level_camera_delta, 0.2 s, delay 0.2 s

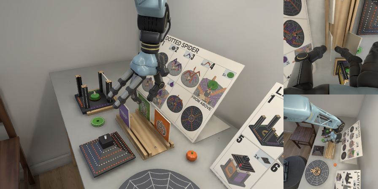R 24 373 600, -5 100 -3, -88 -6 -48, 25, tips 0 -25 176, 30 125 157, 0 23 178, -30 124 157. Base. Camera 479, 2 52 86, 100 -3 0

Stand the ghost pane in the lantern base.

R499504501500500500499t500500500i500500500m500500500r500501500 B500500500
